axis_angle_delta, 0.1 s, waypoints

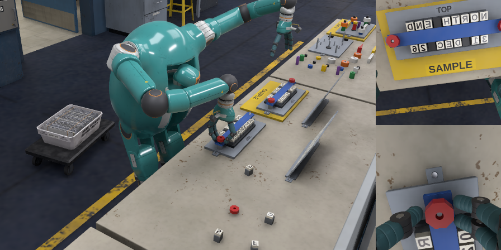R 412 -57 63, -2 -1 -100, -99 -10 2, 33, tips 0 -25 145, 12 24 146, -12 24 146. L 276 517 248, 1 0 -100, 3 -100 0, 126, tips 0 75 145, 12 -74 147, -12 -74 147. Base. Camera 1284 -1199 954, -58 63 -51, 72 70 4

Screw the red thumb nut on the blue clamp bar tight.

right position: 0.0 0.1 0.0; rotation: 0.02 -0.02 1.00 16.2; gripper: 3.2; thumb: 0.0 0.1 0.0; index: 0.0 0.0 0.0; middle: 0.0 0.0 0.0
left position: 0.0 0.0 0.0
base: 0.0 0.1 0.0
